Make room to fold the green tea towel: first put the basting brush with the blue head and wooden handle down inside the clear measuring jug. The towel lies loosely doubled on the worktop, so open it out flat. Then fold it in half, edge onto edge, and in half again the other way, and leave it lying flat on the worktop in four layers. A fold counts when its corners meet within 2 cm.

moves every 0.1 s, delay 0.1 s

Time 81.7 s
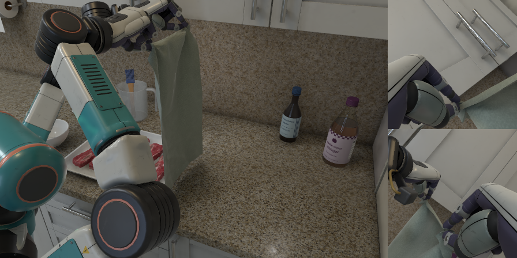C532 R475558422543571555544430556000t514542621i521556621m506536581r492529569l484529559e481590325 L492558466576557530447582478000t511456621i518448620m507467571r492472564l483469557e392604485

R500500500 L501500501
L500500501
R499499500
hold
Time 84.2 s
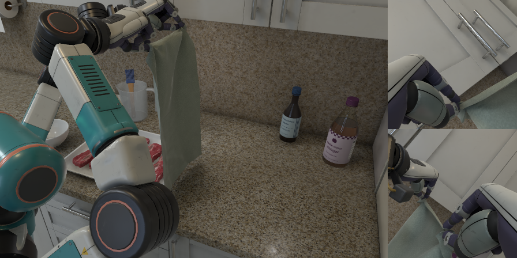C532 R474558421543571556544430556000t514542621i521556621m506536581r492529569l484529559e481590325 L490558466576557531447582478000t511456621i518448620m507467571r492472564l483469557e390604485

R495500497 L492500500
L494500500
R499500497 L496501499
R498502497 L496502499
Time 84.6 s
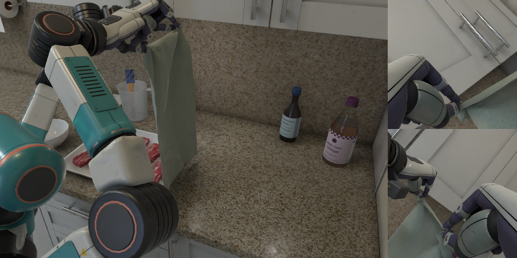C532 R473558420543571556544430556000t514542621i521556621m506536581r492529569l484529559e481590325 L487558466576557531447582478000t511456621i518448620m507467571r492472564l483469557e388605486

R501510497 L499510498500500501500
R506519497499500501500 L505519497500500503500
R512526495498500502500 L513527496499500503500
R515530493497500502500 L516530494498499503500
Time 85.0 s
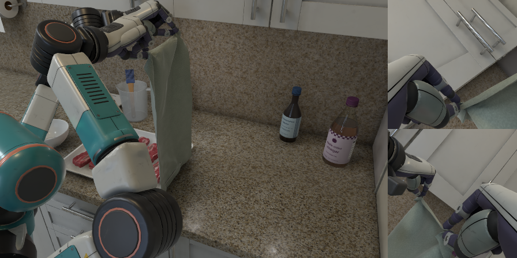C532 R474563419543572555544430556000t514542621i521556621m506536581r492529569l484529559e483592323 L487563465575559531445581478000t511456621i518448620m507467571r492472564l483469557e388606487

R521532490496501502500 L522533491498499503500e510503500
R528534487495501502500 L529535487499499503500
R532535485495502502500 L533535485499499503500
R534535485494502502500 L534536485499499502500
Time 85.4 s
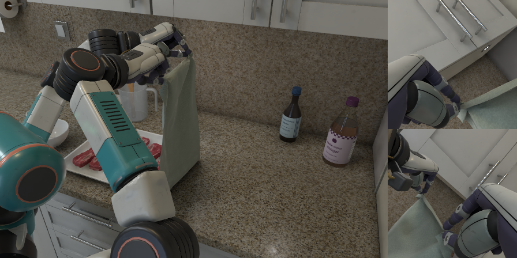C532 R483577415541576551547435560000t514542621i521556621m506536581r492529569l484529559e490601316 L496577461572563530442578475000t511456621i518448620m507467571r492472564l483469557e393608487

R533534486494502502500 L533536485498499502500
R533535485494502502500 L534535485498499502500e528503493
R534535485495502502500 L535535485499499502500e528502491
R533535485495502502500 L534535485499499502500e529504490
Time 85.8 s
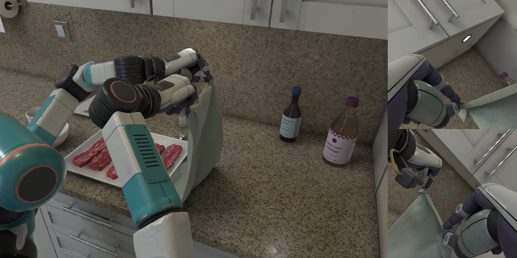C532 R498593409540581543550441563000t514542621i521556621m506536581r492529569l484529559e494612307 L512594454569566529440575472000t511456621i518448620m507467571r492472564l483469557e405610485

R533535485494502502500 L533535485499498502500
R533535485494502502500 L534535485499498502500
R533534485495502502500 L534535485498500502500
R533534485495503502500 L533535485498501502500e529513487
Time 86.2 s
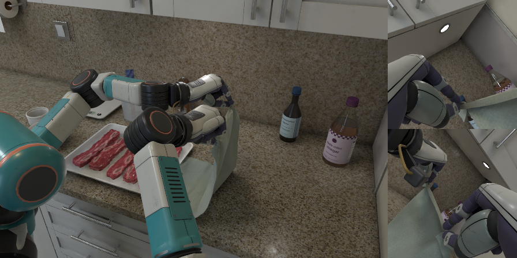C532 R513609402539585535554448566000t514542621i521556621m506536581r492529569l484529559e496623299 L527609448566569530438572470000t511456621i518448620m507467571r492472564l483469557e419613480

R533534485495505502500 L533534486498502501500e527512486
R535535486495506503500 L534535486498504501500e524513487
R535535487494506503500 L534535487497506502500
R534534486494507502500 L533534488497507502500
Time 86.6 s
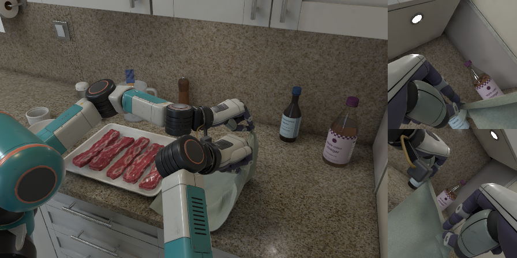C532 R528625395537589526560456566000t514542621i521556621m506536581r492529569l484529559e496631293 L542625441565572525435570470000t511456621i518448620m507467571r492472564l483469557e431619474

R533533486495508502500 L534534487497508501500
R534534485495508502500 L534534486497508501500
R534534484495508502500 L534534485497508501500e520520484
R534534485495508502500 L534534485497509501500e521518481
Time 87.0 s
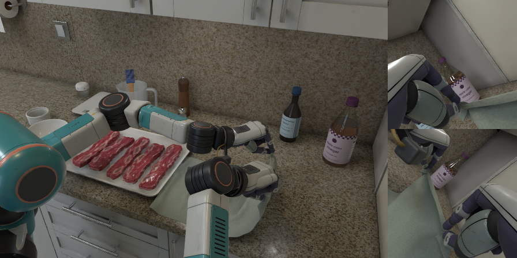C532 R543641389536592514569463563000t514542621i521556621m506536581r492529569l484529559e497637291 L557641434565575514430566474000t511456621i518448620m507467571r492472564l483469557e440628468

R535534486495508502500 L534534486497509501500e521519479
R535534486495508502500 L534534487497508502500
R533532486495507502500 L533531488497507501500
R531528487496506501500 L530527488497506500500
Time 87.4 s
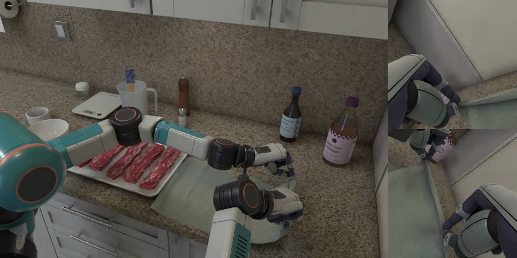C532 R559657382534594503577471557000t514542621i521556621m506536581r492529569l484529559e497642292 L573657428564577503425563480000t510456621i518448620m507467571r492472564l483469557e450636459

R527523489498505500500 L526522490498504500500
R524519490499503500500 L523516491499502500500
R522515491 L520512492500501500500
R520512492 L518511493
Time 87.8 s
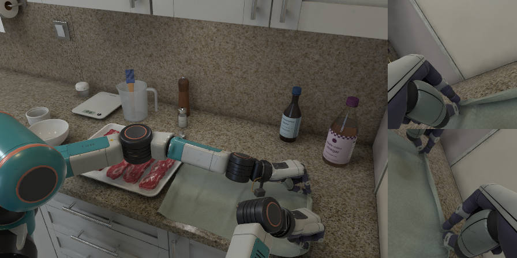C532 R571668377532595497581474553000t514542621i521556621m506536581r492529569l484529559e498646294 L585668422563578496423561483000t510456621i518448620m507467571r492472564l483469557e457643445

R518511493 L515510494
R515509493 L513507495
R509504496 L507503497
L502500499
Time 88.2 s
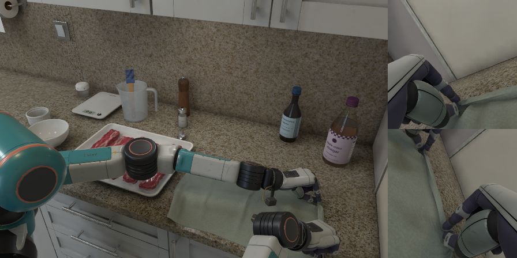C532 R579673373532595497581474553000t514542621i521556621m506536581r492529569l484529559e498648294 L592672419563578496423561483000t510456621i518448620m507467571r492472564l483469557e462647431

hold
hold
hold
R500500500 L500500501
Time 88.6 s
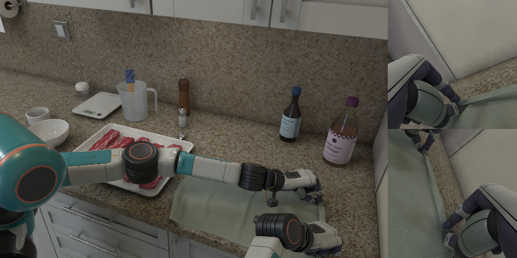C532 R580673373532595497581474553000t513542621i521556621m506536581r492529569l484529559e498648295 L592672419563578496423562483000t510456621i518448620m507467571r492472564l483469557e462647430

R500500499t502496501i497500499m500501503r500501503l499502508 L500499500t510466479
R500499498t502491502i494506501l499502509 L500498500t508477487i504520490m500500502r499499502l500500502
R500499497t503486501i493510501r500501503l499502506 L500497500t505501498i499499500m500499509r499499506l500499509
R499499497t502481501i493513501m500500502r499501503l500501503 L500496501t505518501i498483503m500498514r499498512l499499509
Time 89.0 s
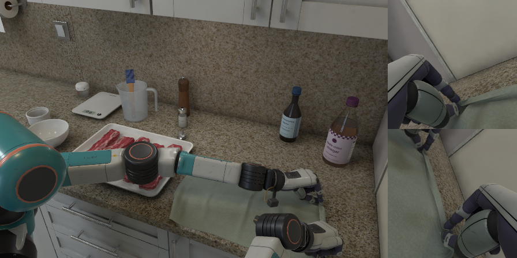C532 R580673373532595497581474553000t514541621i518558622m506536582r492530572l483531565e498648295 L593672420563578496423561483000t510457621i517448620m507467571r492472565l483469557e463647429

R499499499t502477501i498511501m500500503r499501503l500501502 L499496501t505520501i497479503m500499509l499499511e499502503
R500499499t501479500i500505500m500500501r500501503l500501503 L499496501t503517500i498481502m500499504r500498506
R500500498t501483501m500500501r500501503 L500497502t501509500i500494500m500499503l500499502
R500500497t500487501m500500501l500501502 L501497501t500506500m500499504l500499502
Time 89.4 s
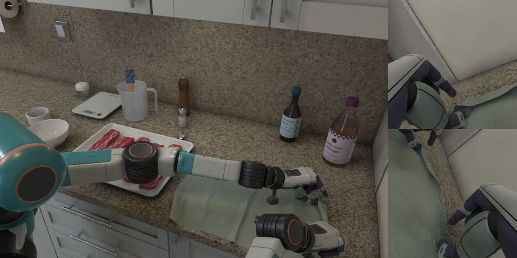C532 R580672372532595497581474553015t516524620i515571623m506537585r491531576l482532568e498648294 L592671420563578496423562483011t515473621i515429623m507465582r491469577l482468569e463647430

R500499497t500491502l500500502 L500496500t499505501m500499503
R500493499 L498489501m500499502
R500485500t500497501 L495480503t499501501
R499477501t499502501 L492474503500499500500t500498500
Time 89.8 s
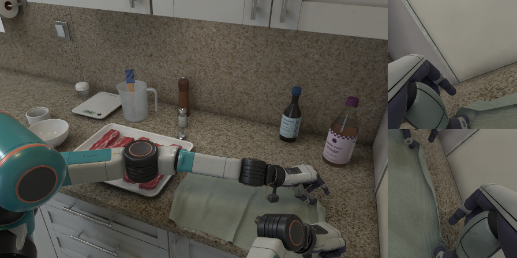C532 R580671371532595496581475552024t516515622i515570623m506537586r491532578l482532570e498647293 L592668421563578496423561483018t515479622i516428623m507464586r492469578l481468570e462646431

R498475501t499509500 L489473504499498501500t500497500
R497474502t499509500 L480478508498495505500t500497500
R495474502 L471483514497490508500
R494476502t500504500 L465488518496488510500e484480532
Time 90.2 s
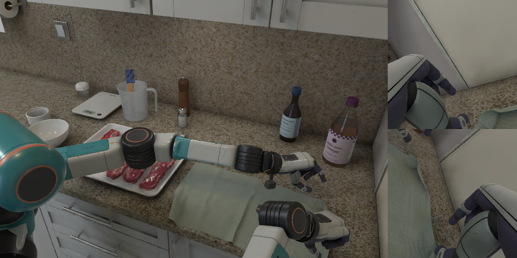C532 R580661371532595497581474553018t515520622i515570623m506537586r491532579l482532571e498643295 L587658423560580498422559479016t515477622i516428623m507464586r492469578l481468570e459640441

R495482501t500502500 L463492517496487511500
R497490501 L463493517496487512500
L463494518496486512500
R499499500 L461494519496486512500
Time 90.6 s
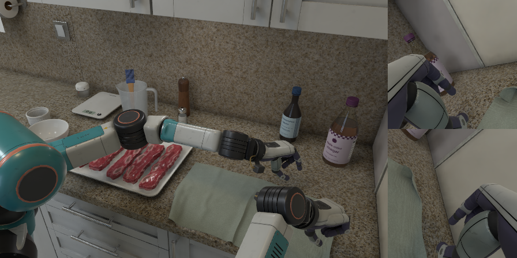C532 R578654372532595497581474553014t515524622i515570623m506537586r491532579l482532571e498639295 L571654431548588503420545460015t515476622i516428623m507464586r492469578l481468570e452632453

L460495519496487512500
R500500501 L459498521496487512500e485487517
L456499523496486512500e483487518
R499499500 L454500523496487512500e482489519
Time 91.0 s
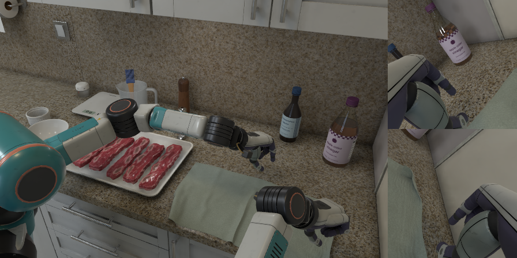C532 R578654372532595497581474553014t515524622i515570623m506537586r491532579l482532571e498639295 L553653439531595505424529442015t515476622i516428623m507464586r492469578l481468570e446627461

L455503523496488511500e480493521
R500499500 L455504523496488511500e479494519
R499499498 L455504522496488511500e479495518
L458504521497489510500e481493515
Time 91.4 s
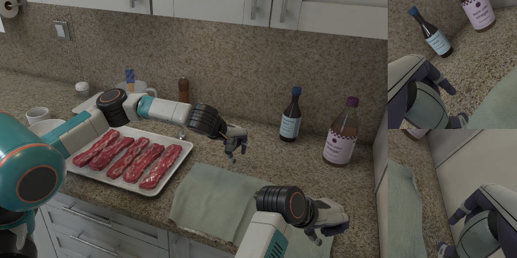C532 R578653372532595497581474553014t515524622i515570623m506537586r491532579l482532571e498639296 L532654449515599504433514427015t515476622i516428623m507464586r492469578l481468570e437623470

L462504519497490509500e481495514
L469502515497492507500e485497511
L479502511498494506500
R500499500 L490500505
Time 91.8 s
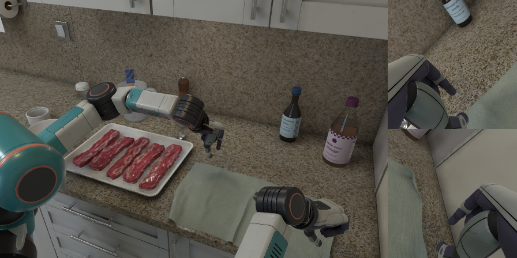C532 R577654372532595497581474553014t515524622i515570623m506537586r491532579l482532571e498640295 L515655458503600501444503417015t515476622i516428623m507464587r492469578l481468570e428622477

R500500500
hold
hold
R501502509501500501500t500502500i500501500
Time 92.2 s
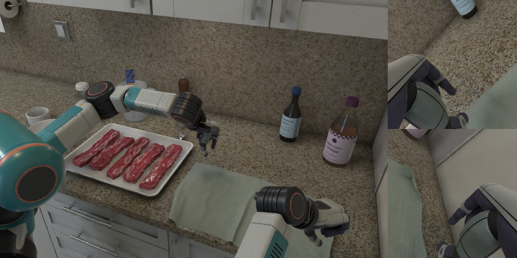C532 R578654372532595497581474553014t515524622i515570623m506537586r491532579l482532571e498639295 L513655459500600500446500416015t515476622i516428623m507464587r492469578l481468570e427621478

R503505520502501502500t500505500i500498500
R505509530504501502500t500505500
R506511536505501502500t500505500
R507511540506502503500t500505500i500498500
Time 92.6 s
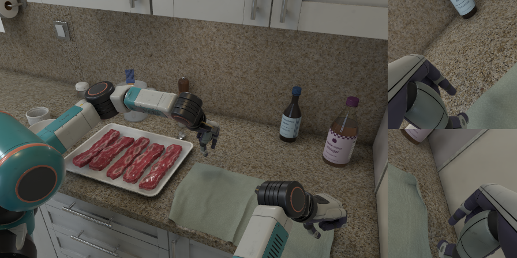C532 R579656380530595500582474551010t515528622i515569623m506537586r491532579l482532571e500640302 L513656459500600500446500416015t515476622i516428623m507464587r492469578l481468570e427621477

R507511541506502503500t500505500
R507512541506502503500t500505500i500498500
R507512539506502503500t500505500i500498500
R506514533504501502500i500498500
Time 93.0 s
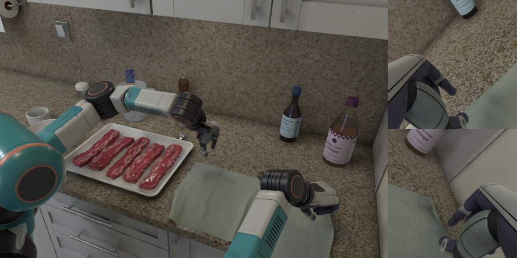C532 R582661398525597507585475546003t515534622i515567623m506537586r491532579l482532571e502642319 L513655459500600500446500416015t515476622i516428623m507464587r492469578l481468570e427621477

R505515525503500501500t500504500i500497500
R504515515t499504500i500496500
R502514509t500504500i501495500
R502513506t500504500i501495499
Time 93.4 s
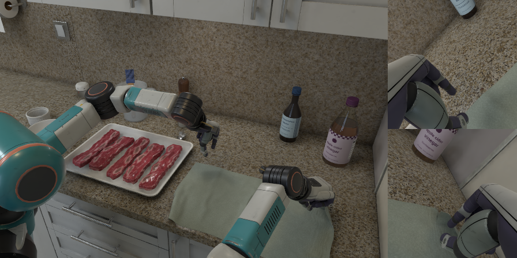C532 R584668410522597512586475545000t515538622i515564622m506537586r491532579l482532571e501644330 L513656459500600500446500416015t515476622i516428623m507464587r492469578l481468570e427621477

R501512505t500505499i501495499
R500506502t500504499
R500501500t500504499i500499500
R501500499t500505500i500499500m500499500 L501500499
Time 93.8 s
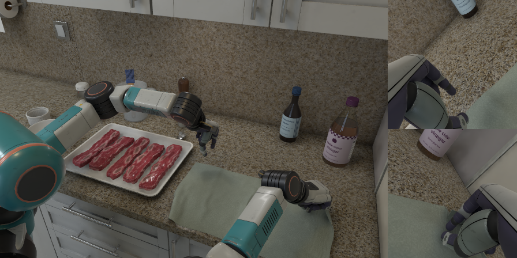C532 R585673412523597512586475545000t516541622i517558621m506537587r491532579l482532571e501646333 L512655459500600500446500416015t515476622i516428623m507464587r492469578l481468570e427621478

Ri500498500
Rt499505499i500496499
R501500500t499506499i501496499
R506500502503500497500i501496499
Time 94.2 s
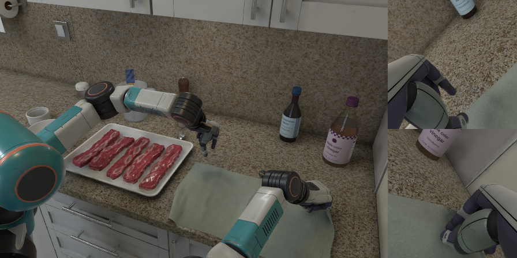C532 R585673412523597512586474545000t516542623i517556621m506537587r491532579l482532571e501646333 L513656459500600500446500416015t515476622i516428623m507464587r492469578l481468570e427621477

R511500504506500494500i501496499
R514501505506500493500
R514501505506500493500i500496499
R514501505506500493500i500496499
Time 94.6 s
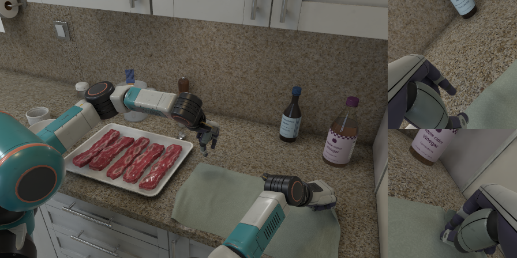C532 R590673414529594518584466543000t517543624i517554621m506538587r491532579l482532571e501648334 L513656459500600500446500416015t515476622i516428623m507464587r492469578l481468570e427621478

R515501504507500493500i500496499
R515501504507500493500i501496499
R515502504506500493500i501496499
R515501505506500493500i501496499
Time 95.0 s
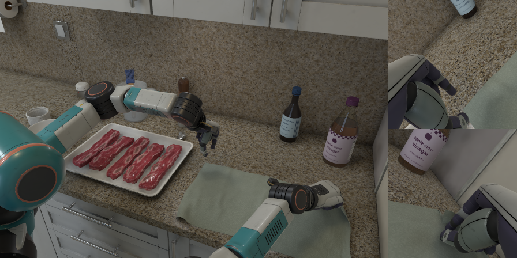C532 R596673416538588527580454539000t517542624i517554620m506538587r491532579l482532571e500650336 L513656459500600500446500416015t515476622i516428623m507464587r492469578l481468570e427621478

R515501505506500493500
R515501505506500493500t499513494i501492497m500498498r500499498l501500499
R514501504506500493500t501524488i503481492m501498496r500499496l501500497
R509501503504500496500t503535479i506470484r500499496l502499496
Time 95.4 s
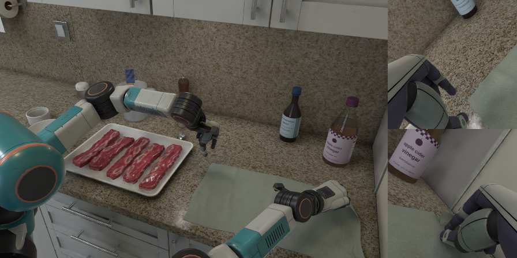C532 R603673418547581535574443534000t517543624i517553620m506537587r491531578l482532570e499652343 L513656459500600500446500416015t515476622i516428623m507464587r492469578l481468570e427621478

R503498501t504537476i507468481m501498496r500499496l502499496
R498490499t504537476m500498496r500499496l502500496
R495481498t504538476i507469481m500498496r500499496l501499496
R488475496498499501500m500498496r500499496l501499496 L499499499
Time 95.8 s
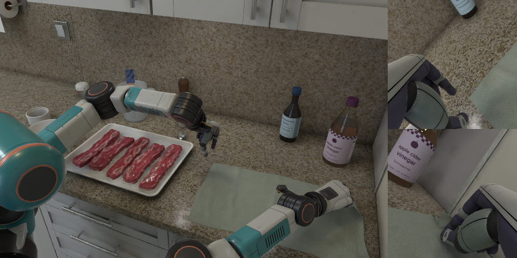C532 R605672419549579537572439532000t517543623i518551620m506537585r492530574l483531565e498651346 L513656459500600500446500416015t515476622i516428623m507464587r492469578l481468570e427621478

R479475496496497502500m500498496r500499496l501499496
R468483495493495504500t499500499i500503501m501498496r500499496l501500498e508499463
R458491494490493507500t499499499r500501499l500501503
R454494493488493508500i500503501m500498499r500501503l499502506
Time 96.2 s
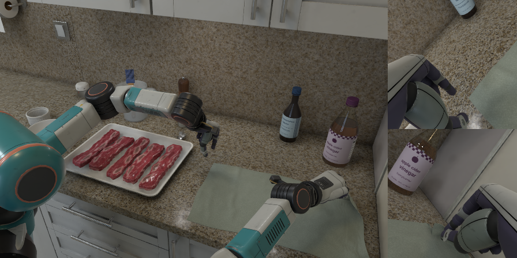C532 R597663417546582534573443538000t516543623i518551620m506537583r492529570l484530560e501649332 L513656459500600500446500416015t515476622i516428623m507464587r492469578l481468570e427622477

R453494492487493508500t499509495i501494497m500498497r500501500l500501503
R452496492487492508500t499507497i501496498m500498496r500500497l500501500
R453496492488492508500
R456496493488493508500t499505498r500500498l501500500
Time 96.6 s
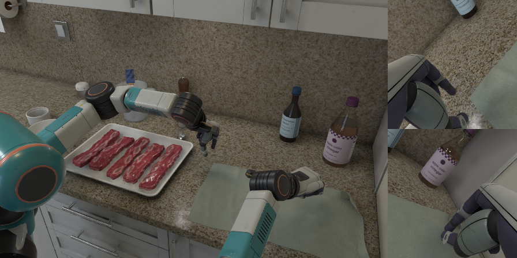C532 R576661413533592522573460555000t516542622i518553620m506535581r492530571l483531563e502646319 L513656459500600500446500416015t515476622i516428623m507464587r492469578l481468570e427622478

R461496494489494507500
R469497496492495506500t499500500i497516503m500502507r499501508l499501509
R479498497494496505500i498514503
R489499499i498511502m500501506
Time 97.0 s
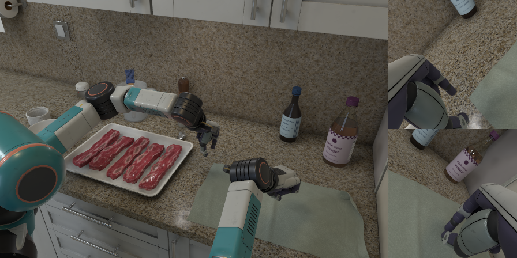C532 R559659410523597511571476566000t516542622i518556620m506535581r492530572l483531564e502641314 L513656459500600500446500416015t515476622i516428623m507464587r492469578l481468570e427622478

hold
R499499500
Rt498500499i499505500
Rt499504498i500501500m500500499r500500498l501500499
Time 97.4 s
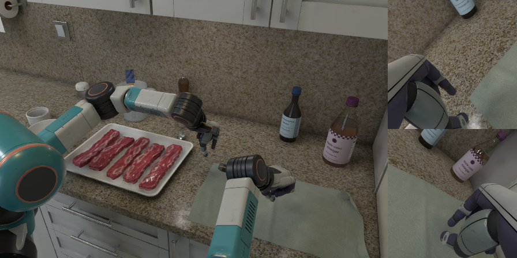C532 R556659410521597508570479568000t516541622i516567622m506536585r491531578l481532570e502640314 L513656459500600500446500416015t515476622i516428623m507464587r492469578l481468570e427622478

Rm500499497r500499496l501500497
Rt498504498i500498500m500498496l502499496
Rt498503499m501498496r500499496l501499496
Rm501498496r500499496
Rm501498496r500499496l501500498
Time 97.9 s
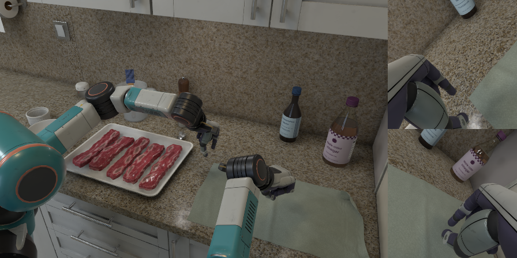C532 R556659410521597508570479568000t516544621i516567623m506535583r491530575l482531566e502640314 L513656459500600500446500416015t515476622i516428623m507464587r492469578l481468570e427622478

hold
Rr500500497
hold
hold
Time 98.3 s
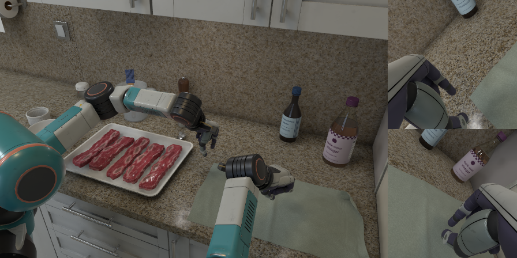C532 R556659410521597508570479568000t516543621i515567623m506535582r491529572l483531564e502640315 L512656459500600500446500416015t515476622i516428623m507464587r492469578l481468570e427622478

hold
hold
hold
hold
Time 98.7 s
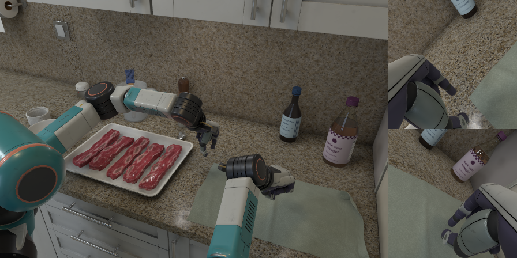C532 R556659410521597508570479568000t516543621i515567623m506535582r492530571l483531563e502640314 L513656459500600500446500416015t515476622i516428623m507464587r492469578l481468570e427622478

hold
hold
hold
hold
Rm500499496
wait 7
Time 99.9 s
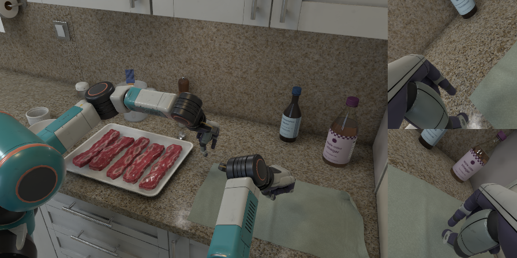C532 R556659410521597508570479568000t516544621i516567623m506535581r492530571l483531563e502640314 L513656459500600500446500416015t515476622i516428623m507464587r492469578l481468570e427622478

hold
R499499499
hold
R500500501
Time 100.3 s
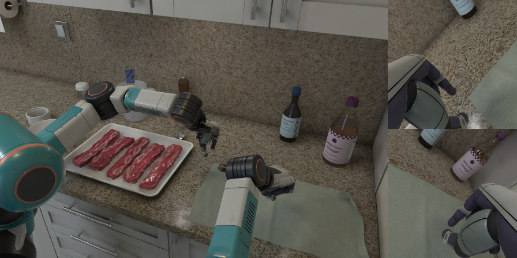C532 R556659409521597508570479568000t516544621i516567623m506535581r492530571l483531563e501640314 L513656458500600500446500416015t515476622i516428623m507464586r492469578l481468570e427622477

hold
R499499501
hold
hold
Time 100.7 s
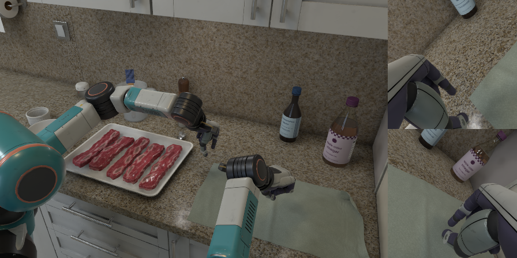C532 R556659410521597508570479568000t516544621i516567623m506535581r492530571l483531563e502640315 L513656459500600500446500416015t515476622i516428623m507464587r492469578l481468570e427622478

R500499498
hold
hold
hold
